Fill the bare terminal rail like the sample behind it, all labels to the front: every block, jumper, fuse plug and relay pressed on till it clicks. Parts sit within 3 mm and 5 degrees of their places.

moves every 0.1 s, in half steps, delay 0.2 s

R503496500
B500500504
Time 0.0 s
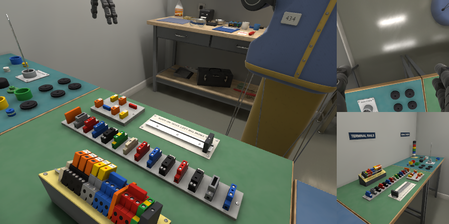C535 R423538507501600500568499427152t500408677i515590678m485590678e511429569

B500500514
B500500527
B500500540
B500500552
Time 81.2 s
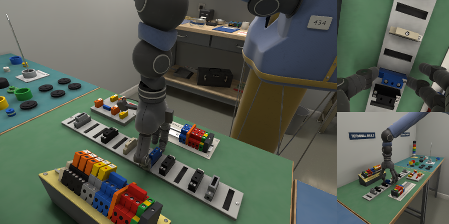C535 R494596339500600500532500595061t500463677i515558678m485535679e473448426

R542456559t500506499m500490498e491498559
R549476571t500508498m500488497e486510560
R553492578t500509497m500486496e485518555
R553502578e486518552
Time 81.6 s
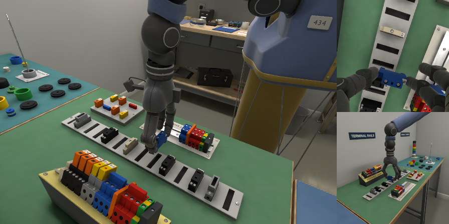C535 R499586346500600499531501595062t500462677i515558678m485535678e472444437

R549516574503498500500e484528541
R544528562t500503500m500497500e484534525
R531536542t500504501m500496500e488530507
R515536519t500506501m500494500e490520498
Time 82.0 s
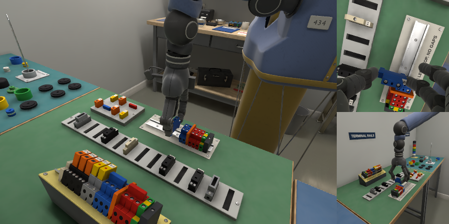C535 R509587362500600499531501595061t500462676i515559678m485534678e468448449

R507522505t500508500m500491499
Rt500509499m500488498
Rt500509498m500485497
R503496503
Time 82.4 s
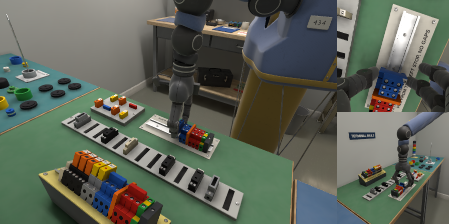C535 R513595368500600500531500595062t500463678i515559678m485536679e467452448

hold
Rt500500499m500496499
R504496499t500501497m500493497
R507496497m500491496
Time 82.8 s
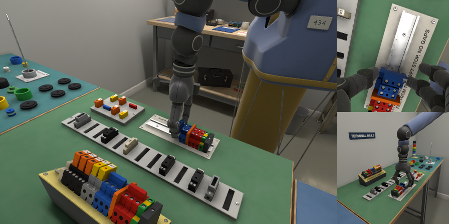C535 R513595368500600500531500595061t500464678i515559678m485536679e467452448

R509498495501500502500t500504496m500489496
R509502498t500507497m500488496
R507504499t500511498m500488498
R503504500
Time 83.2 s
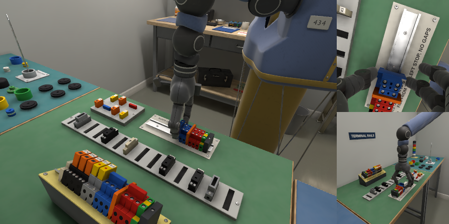C535 R514595367499600500531500595063t500461676i515559678m485533677e468451446

R503504500
R503504500
hold
R503498500498502501500m500497500
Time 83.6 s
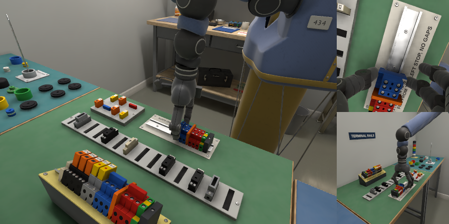C535 R514596367499600501531499595061t500463675i515559678m485535678e468451444

Rm500495500
Rm500492500
Rm500487499
Rt500506499m500483497
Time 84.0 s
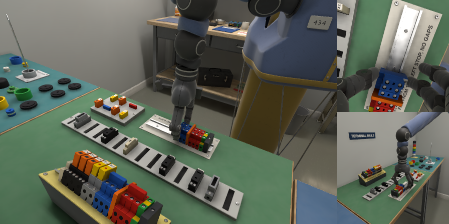C535 R514597367499600500531500595061t500464675i515559678m485537679e468451444

Rm500480495
hold
R504496502
hold
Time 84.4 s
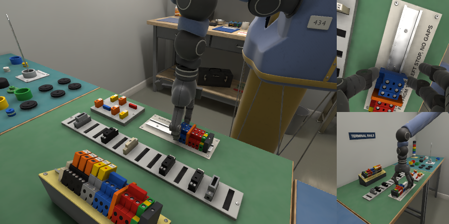C535 R514597367499600500531500595061t500464676i515559678m485536679e468451444

hold
Rt500493500i500490500m500509500
Rt500488500i500486500m500517500
Rt500483500m500523499
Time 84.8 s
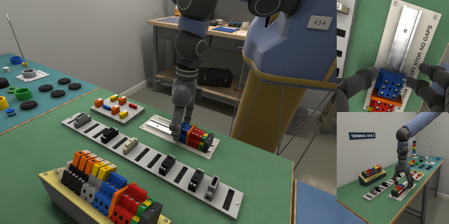C535 R514597367499600500531500595061t500463676i515558678m485534679e468451444

R501498502t500491500m500513499
Rt500500501m500499499
Rt500505501m500492500
Rt500505501m500492500
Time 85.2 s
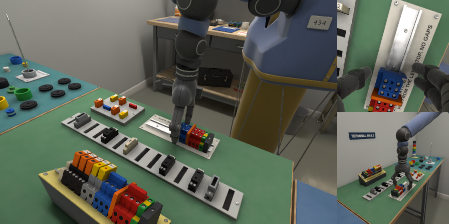C535 R514597367499600500531500595079t500448676i515545678m485553678e468451444

Rt500503500
hold
hold
R503480500t500501500i500499500
R503464500499500498500
